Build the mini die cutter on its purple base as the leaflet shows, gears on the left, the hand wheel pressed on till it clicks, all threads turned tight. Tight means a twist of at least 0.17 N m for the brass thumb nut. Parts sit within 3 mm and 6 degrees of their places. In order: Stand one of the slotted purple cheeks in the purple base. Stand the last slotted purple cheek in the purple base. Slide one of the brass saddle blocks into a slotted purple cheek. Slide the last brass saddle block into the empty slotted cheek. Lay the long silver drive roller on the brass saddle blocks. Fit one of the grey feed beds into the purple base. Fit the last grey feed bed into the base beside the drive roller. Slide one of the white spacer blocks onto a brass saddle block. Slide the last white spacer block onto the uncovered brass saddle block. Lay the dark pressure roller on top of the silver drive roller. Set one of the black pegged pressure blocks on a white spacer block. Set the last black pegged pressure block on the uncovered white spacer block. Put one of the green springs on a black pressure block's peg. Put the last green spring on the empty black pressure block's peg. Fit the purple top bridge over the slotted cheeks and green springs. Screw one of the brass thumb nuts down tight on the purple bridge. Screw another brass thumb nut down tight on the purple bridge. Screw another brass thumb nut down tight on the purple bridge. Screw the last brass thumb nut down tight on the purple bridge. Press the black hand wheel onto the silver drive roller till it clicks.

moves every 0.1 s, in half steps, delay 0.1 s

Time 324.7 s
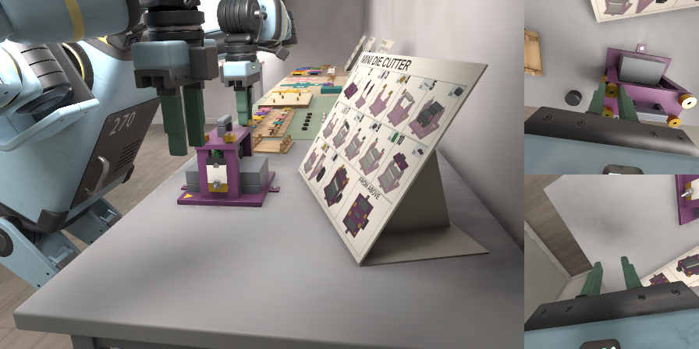C519 R475535373499600500535501593034e416501328 L489546467500600500467500406023e511500540

L497498500
L497498500500506500500
hold
L499498502500508500500
L499498502500538500500
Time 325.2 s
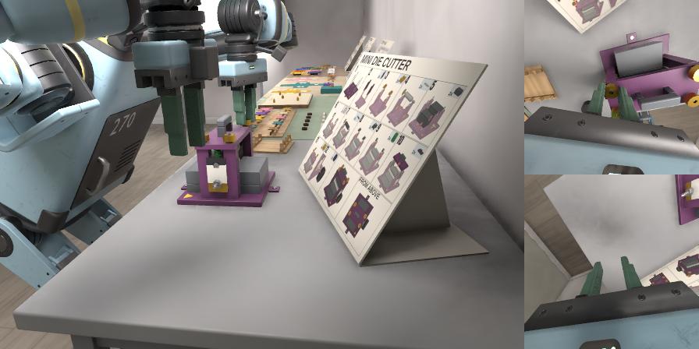C519 R475535373499600500535501593034e416501328 L489546467501600500441500419024e511500540

L500498503500566500500
L502498501500552500500
hold
hold
hold
